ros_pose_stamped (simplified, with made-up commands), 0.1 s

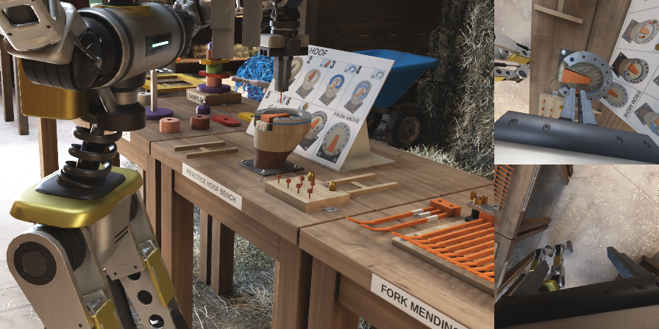R 351 -381 383, 0 0 -100, 0 -100 0, 110. L 260 402 202, 0 0 -100, 69 72 0, 7. Base. Camera 519 -1034 452, -22 93 -29, 97 24 4
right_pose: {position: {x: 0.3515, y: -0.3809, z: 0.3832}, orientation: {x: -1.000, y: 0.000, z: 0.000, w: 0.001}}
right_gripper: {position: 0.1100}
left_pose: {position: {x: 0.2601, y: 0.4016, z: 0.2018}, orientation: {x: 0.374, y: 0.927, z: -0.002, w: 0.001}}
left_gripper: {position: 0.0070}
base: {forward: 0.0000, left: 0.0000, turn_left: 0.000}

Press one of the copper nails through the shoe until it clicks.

right_pose: {position: {x: 0.3516, y: -0.3808, z: 0.3831}, orientation: {x: -1.000, y: 0.000, z: 0.000, w: 0.001}}
left_pose: {position: {x: 0.2420, y: 0.4476, z: 0.2038}, orientation: {x: 0.375, y: 0.927, z: 0.000, w: 0.000}}
left_gripper: {position: 0.0005}
